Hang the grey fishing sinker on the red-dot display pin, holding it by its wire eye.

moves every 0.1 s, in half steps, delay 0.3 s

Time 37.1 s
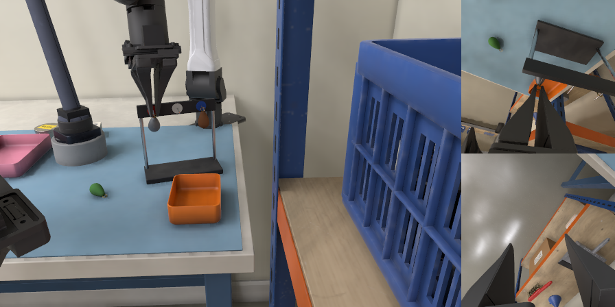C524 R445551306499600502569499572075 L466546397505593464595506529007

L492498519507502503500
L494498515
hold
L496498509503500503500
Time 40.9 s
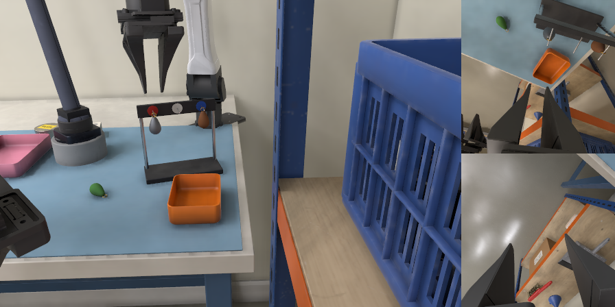C524 R445551306499600502569499572075 L469534388504595468596505528022

hold
hold
hold
hold
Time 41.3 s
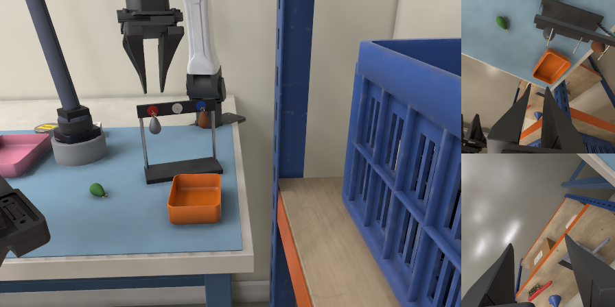C524 R445551306499600502569499572075 L469534388504595468596505528022

done
